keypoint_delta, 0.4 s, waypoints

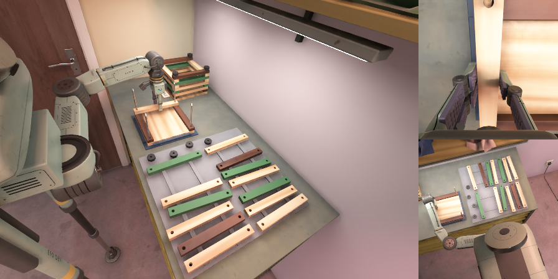R -215 618 883, 0 100 0, 49 0 -87, 31. Base. Camera 674, 7 69 72, 100 -10 0

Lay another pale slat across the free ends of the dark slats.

R500495500493500512506500489 B500500500
